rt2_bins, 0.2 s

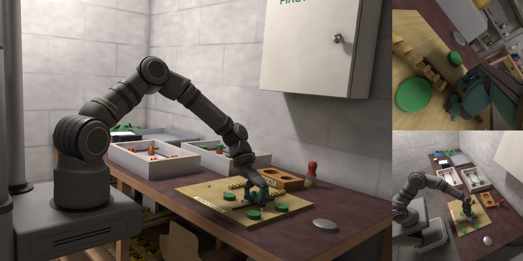R 502 -175 831, -7 0 -100, -5 -100 0, 9, tips 14 24 90, 15 55 91, 5 36 62. Camera -231 -779 1199, 63 76 -17, 78 -63 6

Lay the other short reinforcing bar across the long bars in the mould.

0 128 128 128 128 128 128 225 128 128 128 128 128 128 128 128 128
